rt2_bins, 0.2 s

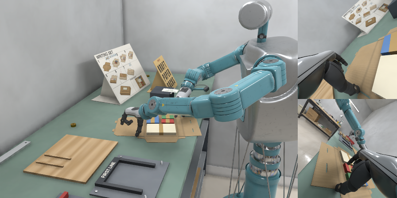R 431 77 29, 13 31 -94, 34 88 34, 49, tips 15 4 124, 15 91 125, 6 44 75. L 633 262 30, 31 -15 -94, -84 42 -34, 50, tips 16 -3 124, 15 -91 125, 6 -44 74. Base. Camera 336 1349 583, 18 -92 -35, -98 -19 -1

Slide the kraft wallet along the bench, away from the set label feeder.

0 118 135 128 128 128 128 124 128 127 129 128 128 128 128 128 128 119 135 128 128 128 128 116 128 128 128 128 128 128 128 128 128 128 128 128
